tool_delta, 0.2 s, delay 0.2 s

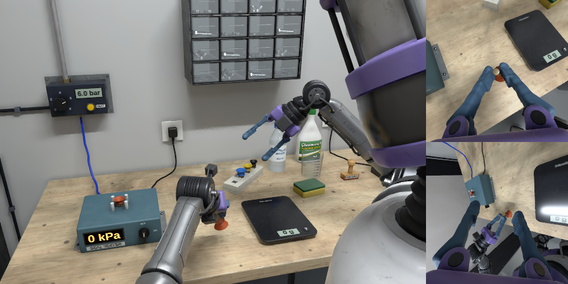R 119 356 893, -69 71 10, 66 69 -30, 65. L 2 501 779, 21 69 70, 97 -22 -7, 11. Camera 608, -1 36 93, 100 2 0

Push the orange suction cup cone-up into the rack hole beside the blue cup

R474489494509494504500 L524498478476514478496
